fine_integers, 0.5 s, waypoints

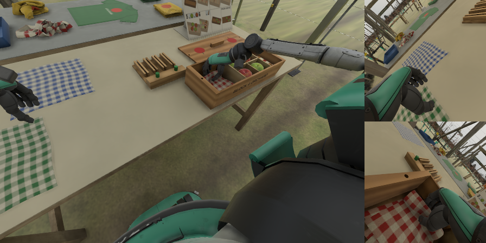R 508 -465 39, 10 0 -99, 85 52 9, 19, tips 15 30 124, 21 64 125, 4 64 125, -12 63 121, -28 67 109. L 568 185 101, -1 0 -100, -99 15 1, 51, tips 15 -14 124, 21 -80 126, 4 -80 125, -13 -81 122, -27 -83 110. Base. Head -32 49. Camera 123 -41 454, 46 -35 -82, -52 -85 7
50795,-46481,3920,15021,26599,787,1934,1489,2977,12425,2102,6415,12505,368,6407,12487,-1210,6305,12115,-2784,6668,10903,56847,18512,10095,20402,-23818,-62,5142,1457,-1384,12423,2114,-8016,12560,389,-8035,12549,-1289,-8077,12189,-2717,-8313,10955,0,0,0,-5507,8489

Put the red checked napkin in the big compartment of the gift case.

52504,-46346,6133,14006,24903,2428,2279,1489,2777,12425,2105,6655,12519,365,6670,12485,-1302,7107,12107,-2792,6930,10902,56890,18541,10057,20399,-23814,-64,5189,1468,-1358,12422,2110,-8071,12560,393,-8044,12546,-1286,-8097,12191,-2705,-8311,10956,6,-11,4,-5485,8489
